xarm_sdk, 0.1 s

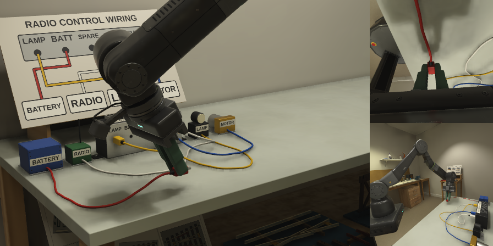R 576 48 46, -31 -33 -89, 73 -69 0, 13. Camera 391 922 355, 18 -95 -25, -98 -18 -2
arm.set_servo_cartesian([576.4, 47.8, 45.8, 179.9, 26.9, 46.5])
arm.set_gripper_position(99)

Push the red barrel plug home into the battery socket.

arm.set_servo_cartesian([589.1, 24.9, 83.3, 179.9, 26.9, 64.0])
arm.set_gripper_position(0)
